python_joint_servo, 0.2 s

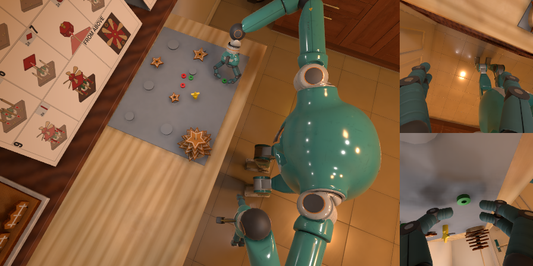R joints 103 115 -103 117 136 -48 -155, 389 -345 27, 11 56 -82, -90 41 16, 43, tips 0 -31 130, 12 29 131, -12 30 131. L joints 79 93 -11 130 -57 114 -22, 325 296 229, 1 1 -100, 0 -100 -1, 126, tips 0 75 145, 12 -74 147, -12 -74 147. Torso joints 396. Base. Camera 468 273 1058, 1 -31 -95, -100 -10 2
right.servo_j([1.795, 2.001, -1.800, 2.044, 2.372, -0.837, -2.704])
right.gripper.move(0.043)
right.move_thumb(0.000, -0.031, 0.130)
right.move_index(0.012, 0.029, 0.131)
right.move_middle(-0.012, 0.030, 0.131)
left.servo_j([1.384, 1.626, -0.200, 2.266, -1.001, 1.996, -0.381])
left.gripper.move(0.126)
left.move_thumb(0.000, 0.075, 0.145)
left.move_index(0.012, -0.074, 0.147)
left.move_middle(-0.012, -0.074, 0.147)
torso.move(0.396)
base.move(0.000, 0.000, 0.000)

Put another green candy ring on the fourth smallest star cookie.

right.servo_j([1.783, 1.988, -1.809, 2.039, 2.374, -0.818, -2.716])
right.gripper.move(0.032)
right.move_thumb(0.000, -0.022, 0.130)
right.move_index(0.012, 0.021, 0.131)
right.move_middle(-0.012, 0.022, 0.131)
left.servo_j([1.385, 1.625, -0.201, 2.266, -1.001, 1.997, -0.381])
